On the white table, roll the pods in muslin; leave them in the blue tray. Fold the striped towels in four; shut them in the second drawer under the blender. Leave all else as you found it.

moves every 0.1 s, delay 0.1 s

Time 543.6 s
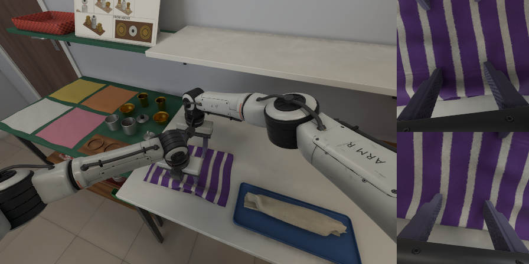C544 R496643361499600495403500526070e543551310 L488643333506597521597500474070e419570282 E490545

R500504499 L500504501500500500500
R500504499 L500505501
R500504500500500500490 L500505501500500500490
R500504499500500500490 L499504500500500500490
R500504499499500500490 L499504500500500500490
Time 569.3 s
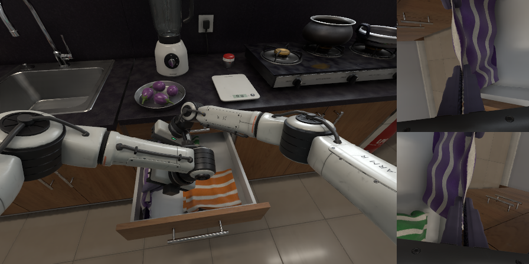C544 R453630344436575485425434489004e554562309 L457630316433573512574566511004e437547292 E490545

R511509503 L511509504
R512509504500500499500 L512509504
R514509504500500498500 L514509503500500499500
R516510503500500498500 L515510503501500497500
R516511503501500497500 L515511503501500497500
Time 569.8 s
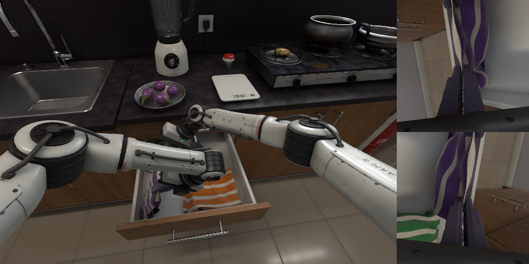C544 R460635346437576485424435490004e557564309 L464635318433574512575566511004e444552292 E490545

R514512503501500496500 L515511503500500496500
R514512503501500495500 L514512503501500495500
R514513503501500494500 L514514503501501494500
R513513503501500494500 L513513503501501493500e502502500
R512513502501500493500 L513513502501500492500
